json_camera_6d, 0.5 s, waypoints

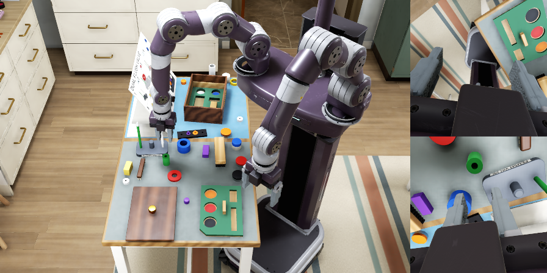R -158 4 1761, 1 70 71, -99 -9 11, 35. L 166 169 1353, 1 71 70, -74 -47 48, 94. Base. Camera 2190, 0 -71 -70
{"right": {"position": [-0.158, 0.004, 1.761], "rotation": [-0.145, 0.704, -0.695, -0.989, -0.095, 0.111], "gripper": 0.035}, "left": {"position": [0.166, 0.169, 1.353], "rotation": [-0.674, 0.523, -0.521, -0.738, -0.472, 0.482], "gripper": 0.094}, "base": [0.000, 0.000, 0.000]}

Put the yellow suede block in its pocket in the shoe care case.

{"right": {"position": [-0.273, 0.059, 1.736], "rotation": [-0.154, 0.697, -0.701, -0.988, -0.105, 0.113], "gripper": 0.039}, "left": {"position": [0.166, 0.169, 1.353], "rotation": [-0.674, 0.523, -0.522, -0.739, -0.472, 0.481], "gripper": 0.094}, "base": [0.000, 0.000, 0.000]}
